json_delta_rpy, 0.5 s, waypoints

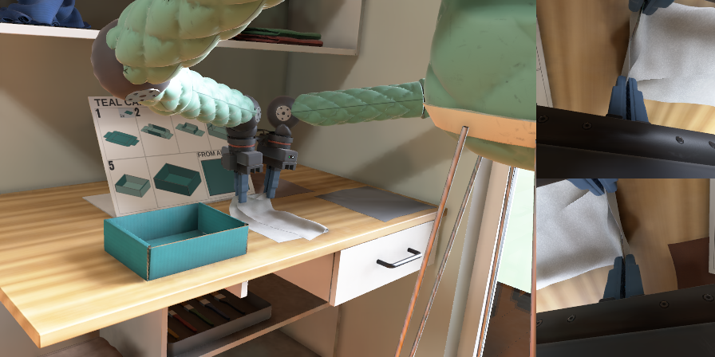R 743 -332 847, 1 15 -99, 99 -17 -1, 3. L 757 -241 849, -2 -5 -100, -98 19 1, 2. Base. Camera -83 670 1221, 62 -74 -25, -75 -65 7

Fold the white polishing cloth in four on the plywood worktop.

{"right": {"position": {"x": 34.0, "y": -4.8, "z": -28.3}, "rotation": {"roll": -0.2, "pitch": -0.2, "yaw": 0.0}, "grip": 0.00}, "left": {"position": {"x": 33.4, "y": -4.1, "z": -28.9}, "rotation": {"roll": 0.1, "pitch": -0.3, "yaw": 0.0}, "grip": 0.00}}
